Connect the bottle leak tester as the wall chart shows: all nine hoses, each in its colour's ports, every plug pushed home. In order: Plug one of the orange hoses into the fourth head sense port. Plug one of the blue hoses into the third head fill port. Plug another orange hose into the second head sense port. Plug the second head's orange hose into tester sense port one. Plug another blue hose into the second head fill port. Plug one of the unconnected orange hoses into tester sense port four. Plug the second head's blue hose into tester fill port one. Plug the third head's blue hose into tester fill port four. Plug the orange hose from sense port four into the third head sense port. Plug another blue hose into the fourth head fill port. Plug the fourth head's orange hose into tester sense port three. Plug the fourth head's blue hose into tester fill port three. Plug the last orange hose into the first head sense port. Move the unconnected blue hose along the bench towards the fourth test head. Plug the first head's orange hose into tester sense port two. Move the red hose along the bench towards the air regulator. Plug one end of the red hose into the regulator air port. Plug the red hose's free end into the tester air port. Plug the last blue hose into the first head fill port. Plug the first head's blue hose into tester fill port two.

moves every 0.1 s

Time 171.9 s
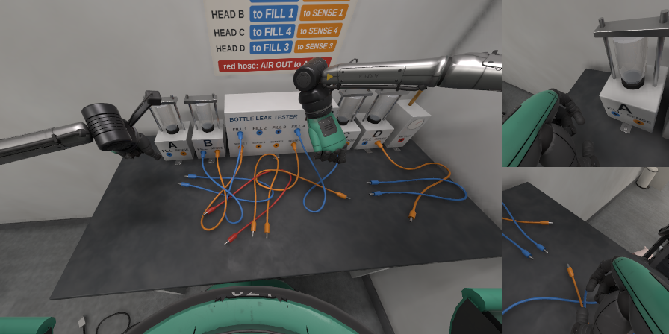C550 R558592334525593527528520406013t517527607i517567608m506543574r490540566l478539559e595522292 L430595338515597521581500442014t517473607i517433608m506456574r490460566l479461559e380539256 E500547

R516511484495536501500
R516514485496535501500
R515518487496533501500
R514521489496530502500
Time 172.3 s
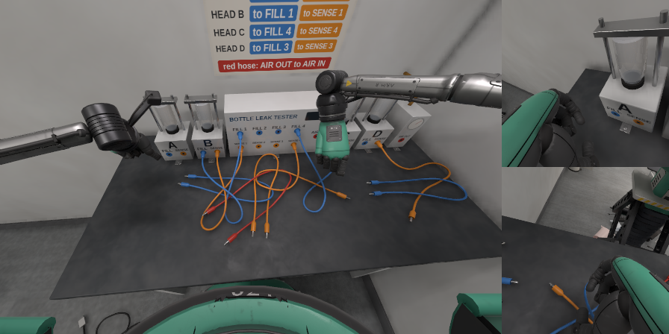C550 R564598328532594509483515403013t517527607i517567608m506543574r490540566l478539559e601528289 L430595338515597521581500442014t517473607i517433608m506456574r490460566l479461559e379539256 E500547

R513523490497526502500
R511524491498522502500e512509491
R508525492499513501500
R505523493500505501500
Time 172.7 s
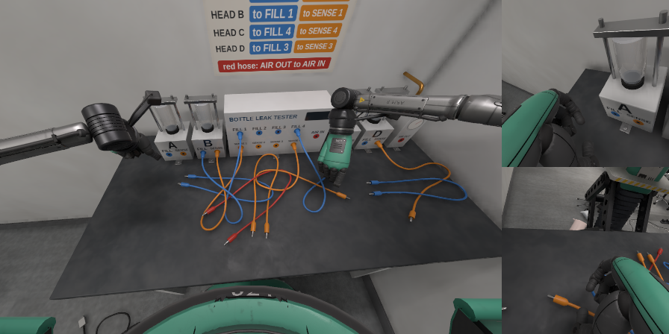C550 R569608324531595495453511412013t517527607i517567608m506543574r490540566l478539559e605533286 L429595338515597521581500442014t517473607i517433608m506456574r490460566l479461559e379539256 E500547

R503514496
R501504499
hold
hold
R505505496501499501500
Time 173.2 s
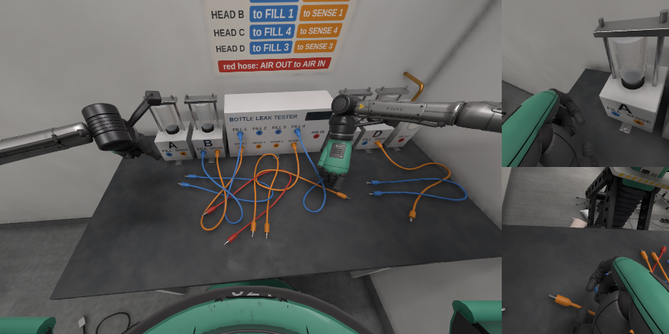C550 R570612323530595495452511413013t517527607i517567608m506543574r490540566l478539559e606534285 L430595338515597521581500442014t517473607i517433608m506456574r490460566l479461559e379539256 E500547

R510510493502499503500
R512516493502498504500
R510520495502497504500
R506521496502498504500
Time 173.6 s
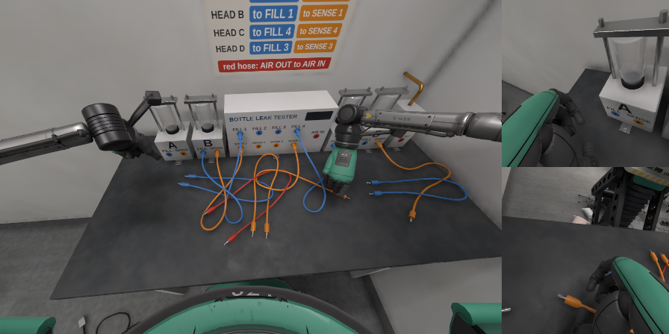C550 R574619321526597498454511412013t517527607i517567608m506543574r490540566l478539559e609536282 L430595338515597521581500442014t517473607i517433608m506456574r490460566l479461559e379539256 E500547

R504519497501499503500
R502517498501499502500
R501515499
R501512499
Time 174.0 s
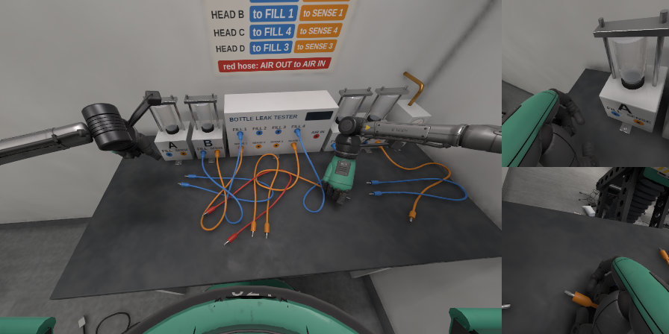C550 R575626320523597500455510411013t517527607i517567608m506543574r490540566l478539559e610540281 L430595338515597521581500442014t517473607i517433608m506456574r490460566l479461559e379539256 E500547

R501510499
hold
hold
Rt500503500i500499501
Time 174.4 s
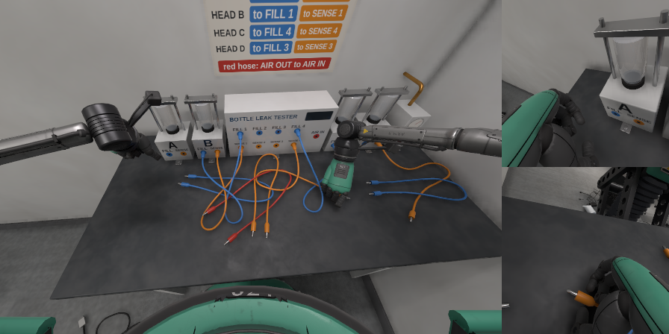C550 R575629320522597500455510411013t517527607i517566607m506543574r490540566l478539559e610541282 L430595338515597521581500442014t517473607i517433608m506456574r490460566l479461559e380539256 E500547

Rt500505500i500496501
hold
R501502500i500496501
Rt500502500i500496501
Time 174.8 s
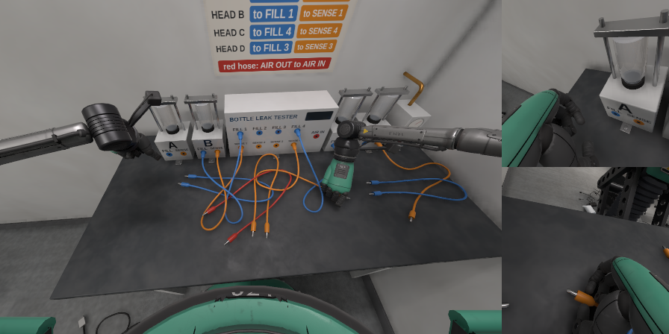C550 R575629320522597500455510411006t517532607i518562607m506543574r490540566l478539559e610541282 L430595338515597521581500442014t517473607i517433608m506456574r490460566l479461559e380539256 E500547

Ri500496501
Rt500502500i500496501
Rt501499499i500500501
Rt501509495i501492496m500500499r500500498l501500499
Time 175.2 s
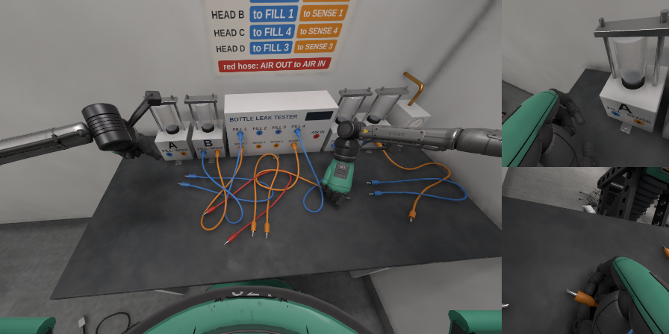C550 R575629320522597500455510411004t517532606i518559607m506543574r490540566l478539559e610541281 L430595338515597521581500442014t517473607i517433608m506456574r490460566l479461559e380539256 E500547

Rt502518490i503484491m500500497r500500497l501501497
Rt503523486i504480486m500500497r500500497
Rt503522487i504480487m500500497r500500497l501501497
R501501500m500500497r500500497
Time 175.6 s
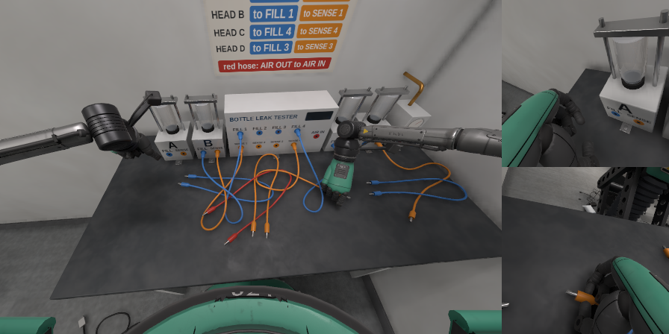C550 R575629320522597500455510411000t517536605i519557606m507543570r490540562l479540555e610541281 L430595338515597521581500442014t517473607i517433608m506456574r490460566l479461559e380539256 E500547

Rt504522487i504480487m500500497r500500497l500500498
Rm500500497r500500497l500500498
R501500500
R501492501t504522486i505479486m500500497r500501497l500501498
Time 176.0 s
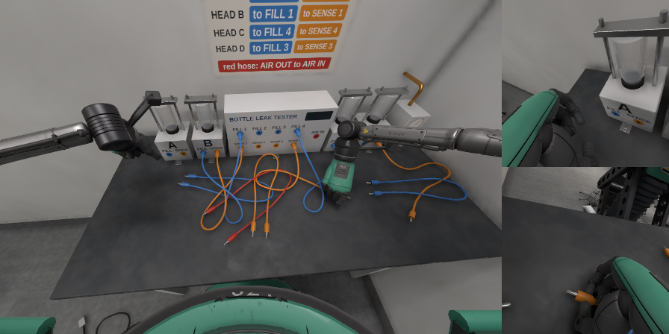C550 R575629320522597500455510411000t517536605i519557607m507543567r490540559l479540553e610541281 L430595338515597521581500442014t517473607i517433608m506456574r490460566l479461559e379539256 E500547

R501483502500499499500
R503475504501495499500t503519489i504482489m500500497l500501498
R505471506501490499500t502515492i503485492m500500497r500501498l500501498
R507472508501482498500t502510495i502489495m500501498
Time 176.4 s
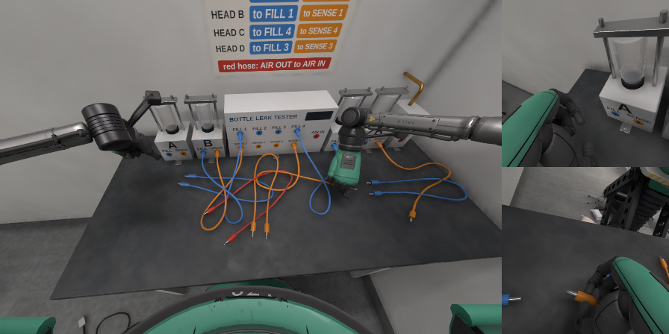C550 R577619321523597503462512408000t517536606i518558607m507544563r490541557l478542551e611537280 L430595338515597521581500442014t517473607i517433608m506456574r490460566l479461559e379539256 E500547

R510476509502475497500t502512494i502488494r500501499e497485503
R511481510503471497500t502514492i503486491m500501500r499502500e497485503
R512484512503469497500t502514493i503486492m500501500
R514488513503468497500t502511494i502488493
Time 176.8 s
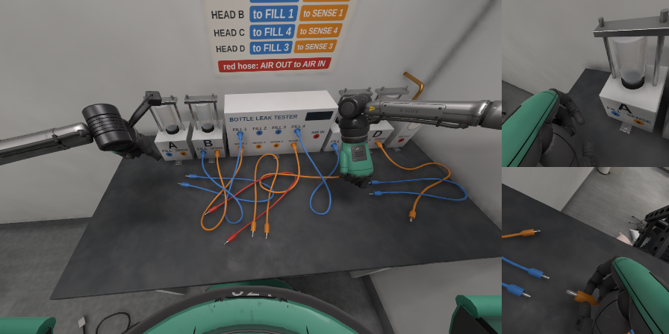C550 R582610327522596519509517402001t517535606i518558608m507545562r490543556l478542550e610531281 L430596338515597521581500442014t517473607i517433608m506456574r490460566l479461559e380539256 E500547

R515491514504469497500t502512494
R515495514505469498500
R514499514505469499500t502513493i503487493
R514502515505469500500t502516491i503485491
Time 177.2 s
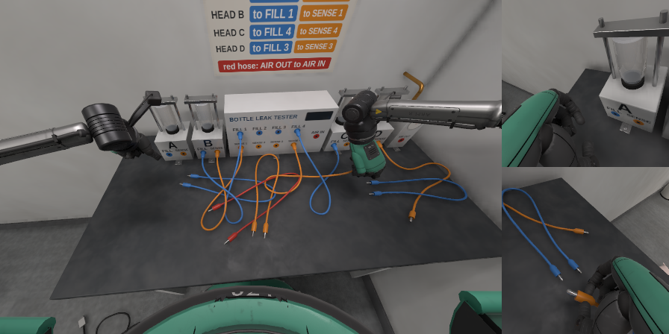C550 R588609334512594533552523418001t517535606i518558608m507545562r489543556l478542550e613529278 L430595338515597521581500442014t517473607i517433608m506456574r490460566l479461559e379539256 E500547

R514505515504469500500t503518490i504483489l500500501
R514508515505468500500t503520488i504481487e511499486
R513510516505468501500t504522486i505479486e512499484
R512513515504469502500t504523485i505479485e513505482
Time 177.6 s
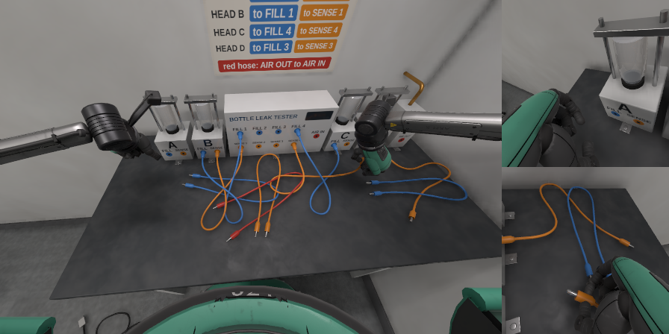C550 R593612341493591541583528452001t517535606i518557607m507545562r489543556l478542551e618528272 L430595338515597521581500442014t517473607i517433608m506456574r490460566l479461559e379539256 E500547

R512514516504470502500e514512480
R511516515504473502500
R509516514503475503500
R507515513502478503500
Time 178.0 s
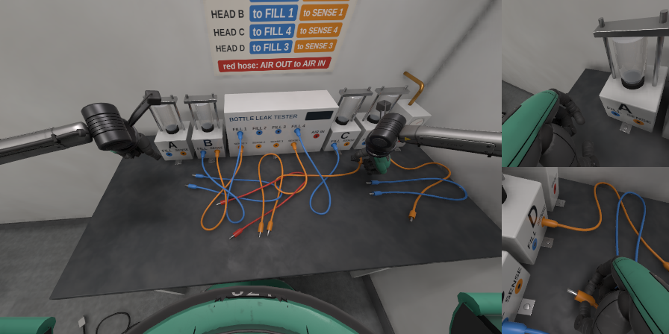C550 R596619348473589538594533489001t517535605i518557607m507545562r489543556l478542551e622532265 L430595338515597521581500442014t517473607i517433608m506456574r490460566l479461559e379539256 E500547

R506513513502482502500
R504512514502489502500
R503510515501494502500
R501506510
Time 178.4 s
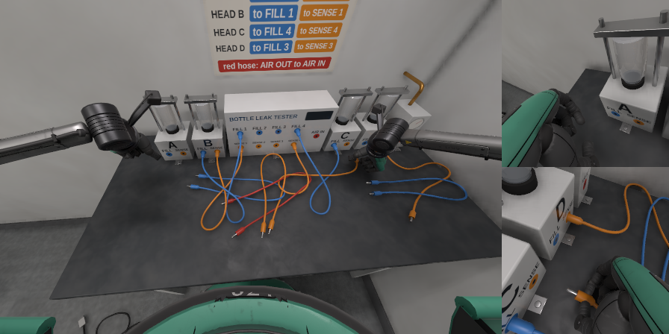C550 R597623354466588534594535504001t518535605i518557607m507545562r489543556l478542551e622534266 L430595338515597521581500442014t517473607i517433608m506456574r490460566l479461559e379539256 E500547

hold
hold
hold
hold
R501500500
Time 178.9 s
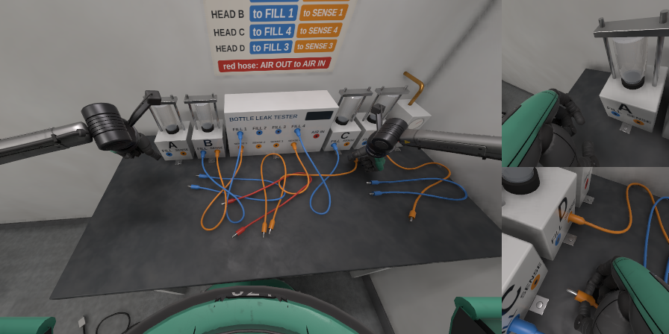C550 R597624354466587535594535504001t518536605i518557607m507545562r489543556l478542551e621534267 L430595338515597521581500442014t517473607i517433608m506456574r490460566l479461559e379539256 E500547

hold
R501500499
R501500499
hold
hold
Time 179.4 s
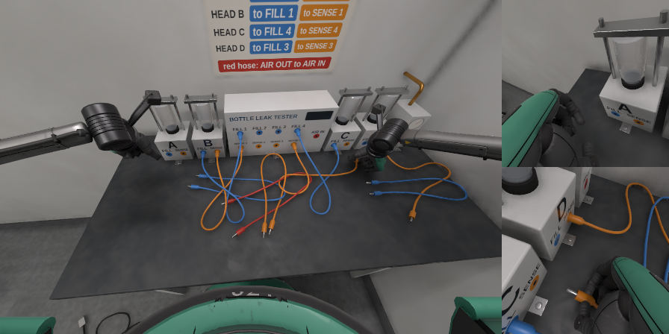C550 R597624354466587535594535504001t518536605i518557607m507545562r489543556l478542551e621535267 L430595338515597521581500442014t517473607i517433608m506456574r490460566l479461559e379539256 E500547

R499498508498498500500
R497497514496496500500
R497497516495496499500t503521487i505480487l501500500
R498497514495496499500t503522486i505480486
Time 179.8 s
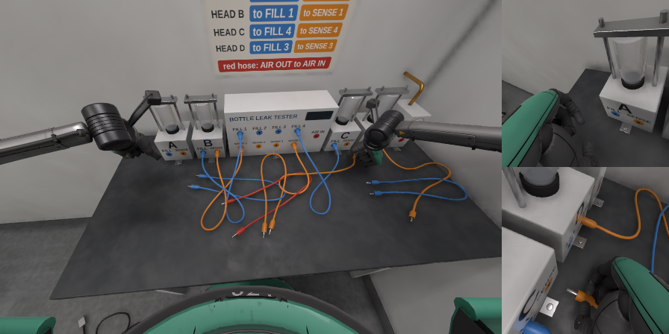C550 R596623358465589529594535506001t518535606i518557607m507545562r489543556l478542551e619534271 L430595338515597521581500442014t517473607i517433608m506456574r490460566l479461559e379539256 E500547

R498497511496497500500t503523485i505479485
R498498508497498500500
R499499504
R500499501500499500500
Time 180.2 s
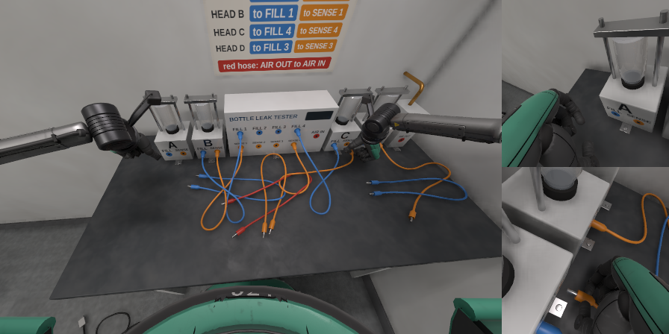C550 R595622362464590524593535508001t517536606i518557608m507545562r489543556l478542551e616534275 L430595338515597521581500442014t517473607i517433608m506456574r490460566l479461559e379539256 E500547

hold
R501500500
R501500501500500498500
R501500503502500489500
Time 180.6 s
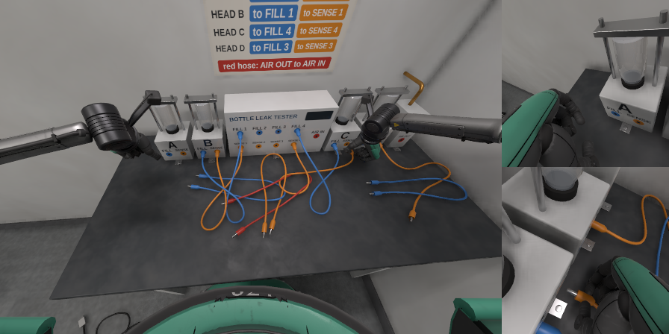C550 R596622362467591524594532508001t517536606i518557608m507545562r489543556l478542551e615534275 L430595338515597521581500442014t517473607i517433608m506456574r490460566l479461559e379539256 E500547

R501500507504500481500
R500500508503499482500t503521486i505480486
R500500507502500489500t502517490i504484490r500501499l500500499
R500499505501500495500t501513493i503487493m500501499r500501498
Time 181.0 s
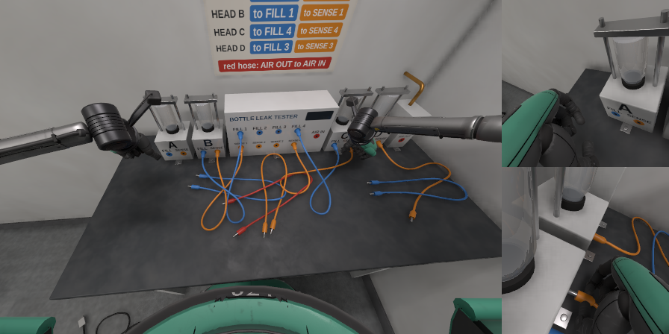C550 R596623365486595528599512509001t517535606i518557608m507545562r489543556l478542551e611534281 L430595338515597521581500442014t517473607i517433608m506456574r490460566l479461559e380539256 E500547

R500500504t501511494i502489494m500500499r500500499e498506502
R501500503t502514493i503487493
Rt502513494i503488493m500500501
Rt502515492i503486492m500500501l501500501
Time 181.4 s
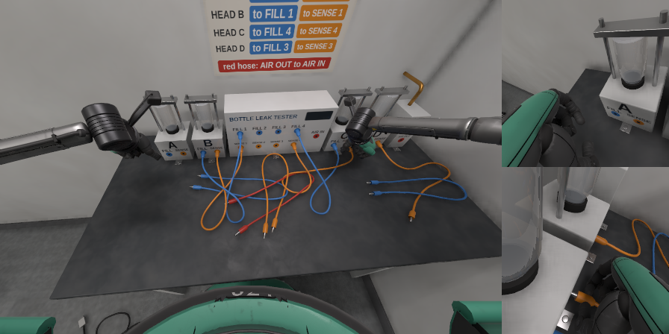C550 R596623366488595528599510510002t517535606i518557608m507545561r490543555l478542550e610536282 L430595338515597521581500442014t517473607i517433608m506456574r490460566l479461559e379539256 E500547

Rt503518490i504484490
Rt503521487i504481487r500500501
R500499502502500500500t504523486i505480486
R500498504503500501500t504523485i505479485
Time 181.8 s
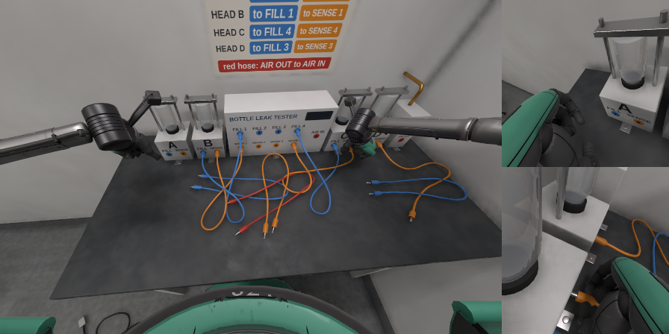C550 R596623366488595529599510510001t516535605i518557608m507545562r490543556l478542551e610536281 L430595338515597521581500442014t517473607i517433608m506456574r490460566l479461559e379539256 E500547

R499497506503500501500
R498497508
R497497509
R496497510
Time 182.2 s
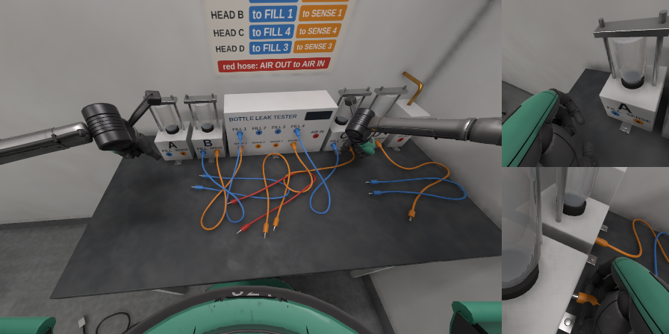C550 R596622368488594531599510509000t513536605i518557608m507545562r490543556l478542551e610536282 L430595338515597521581500442014t517473607i517433608m506456574r490460566l479461559e379539257 E500547

R496497511
R497498510
R498498509
R498499509
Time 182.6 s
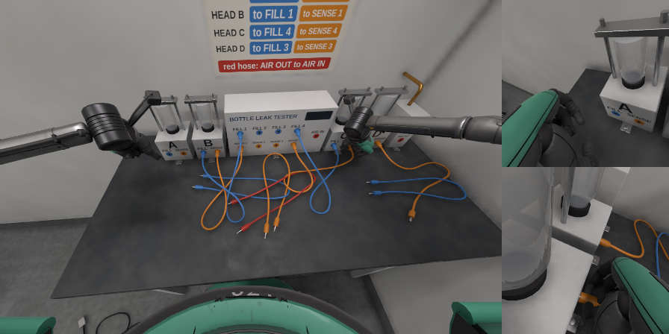C550 R596622369488594531599510509000t513537604i518557608m507545562r490543556l478542551e609536283 L430595338515596521581500442014t517473607i517433608m506456574r490460566l479461559e380539257 E500547

R498498509
L500501502
R499498506
R500498503
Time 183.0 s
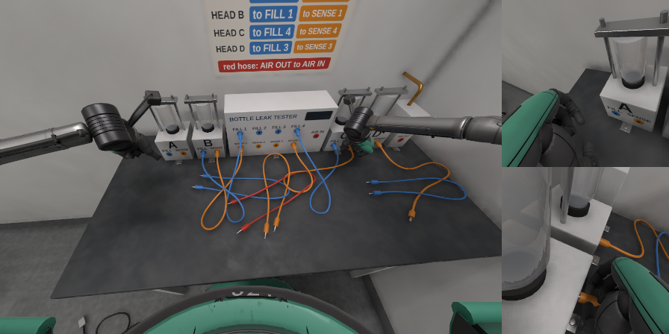C550 R596622369488594531599510509000t513536604i518557608m507545562r490543556l478542551e609536283 L430595338515596521581500442014t517473607i517433608m506456574r490460566l479461559e379539257 E500547

R501499500
R501499499
R501499499
hold
hold
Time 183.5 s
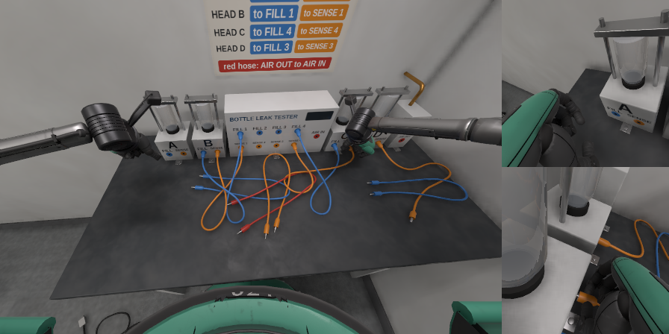C550 R596622367488594531599510509000t514536605i518557608m507545562r490543556l478542551e610536281 L430595338515597521581500442014t517473607i517433608m506456574r490460566l479461559e379539256 E500547

R499499503
R498499506
R497498508
R497498510
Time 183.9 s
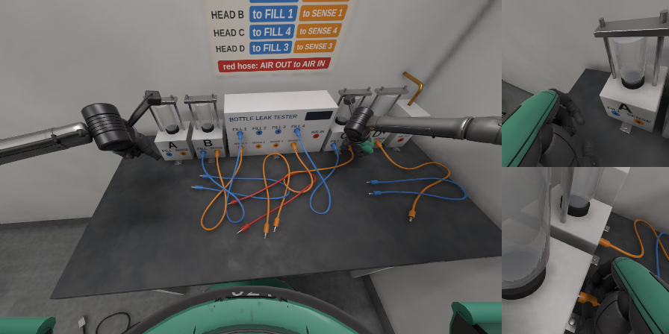C550 R596622369488594531599510509000t513536604i518557608m507545562r490543556l478542551e609536283 L430595338515597521581500442014t517473607i517433608m506456574r490460566l479461559e379539257 E500547

R497497510
R498496509
R500496509
R501496509
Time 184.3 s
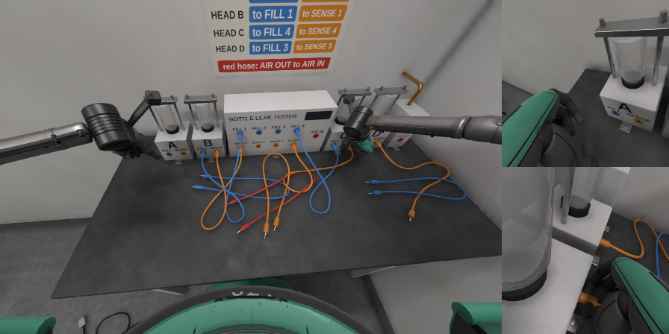C550 R596622369488594531599510509000t512536604i518557608m507545562r490543556l478542551e609536283 L430595338515596521581500442014t517473607i517433608m506456574r490460566l479461559e379539257 E500547

R501498509
R501499509
R500500509
R500501509
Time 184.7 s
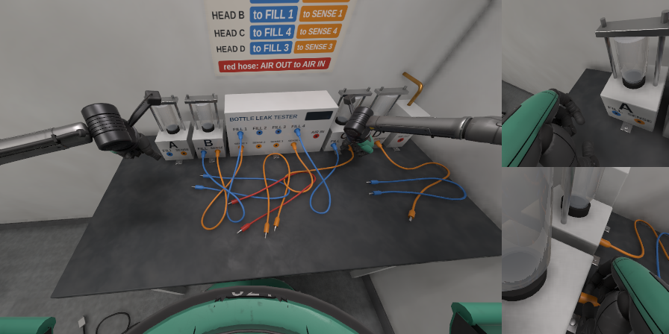C550 R596622369488594531599510509000t512536604i518557608m507545562r490543556l478542551e609536283 L430595338515596521581500442014t517473607i517433608m506456574r490460566l479461559e380539257 E500547

R499501509
R498500509
R497499509
R497498509
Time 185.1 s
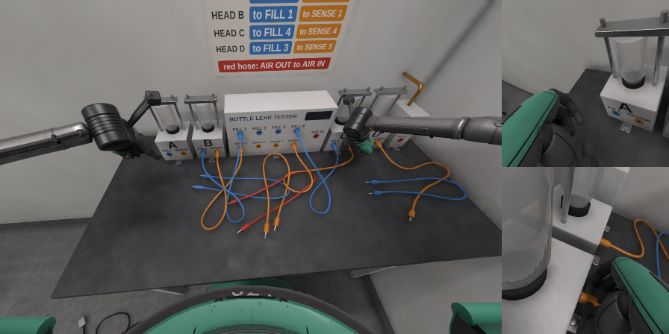C550 R596622369488594531599510509000t512537604i518557608m507545562r490543556l478542551e609537284 L430595338515596521581500442014t517473607i517433608m506456574r490460566l479461559e379539257 E500547

R499498506
R500498503
R501499501
R501499500
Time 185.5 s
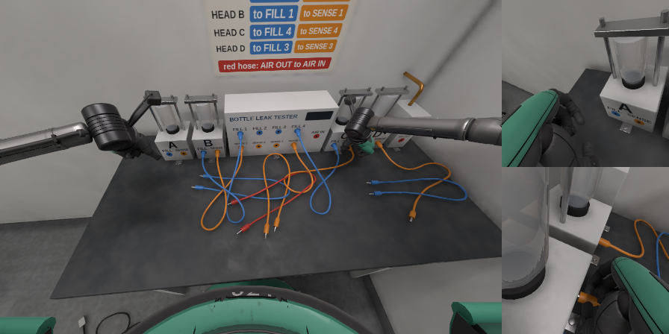C550 R596622368488594532599510509000t514536604i518557608m507545562r490543556l478542551e610536282 L430595338515597521581500442014t517473607i517433608m506456574r490460566l479461559e380539256 E500547

R501499500
hold
hold
R499499503
R498498506
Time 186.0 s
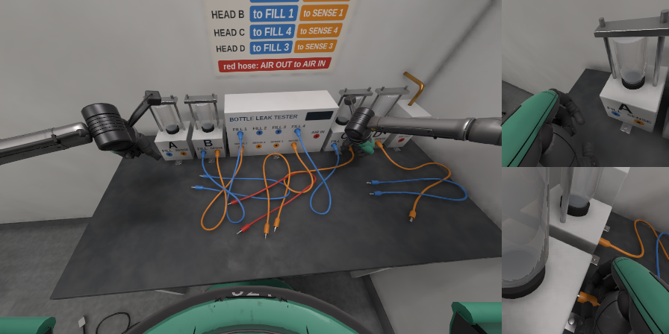C550 R596622368488594531599510509000t514536605i518557608m507545562r490543556l478542551e610536282 L430595338515597521581500442014t517473607i517433608m506456574r490460566l479461559e380539256 E500547

R496498509
R496498511
R496496511
R498495510
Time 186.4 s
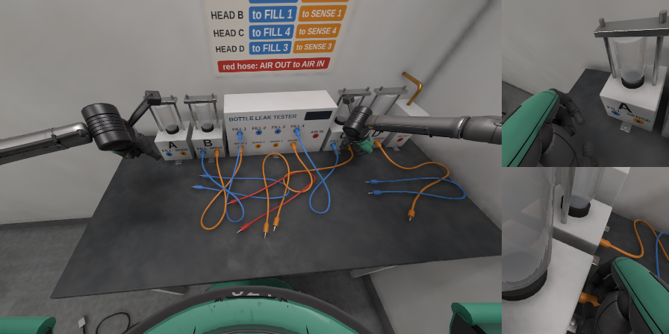C550 R595622369488594531599510509000t513536604i518558608m507545562r490543556l478542551e608537284 L429595338515596521581500442014t517473607i517433608m506456574r490460566l479461559e379539257 E500547

R500495510
R501496510
R502497510
R502500510
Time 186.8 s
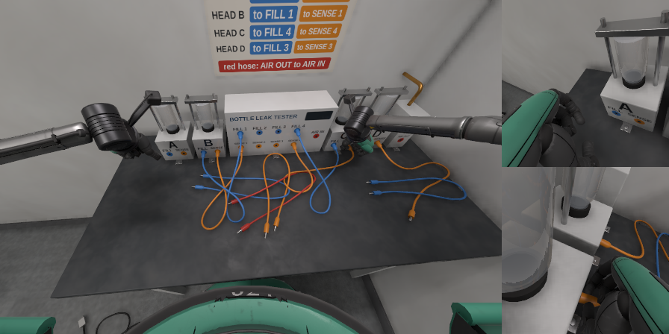C550 R596622369488594531599510509000t512536604i518557608m507545562r490543556l478542551e609536283 L430595338515596521581500442014t517473607i517433608m506456574r490460566l479461559e380539257 E500547

R501502510
R500503510
R498502510
R497501510
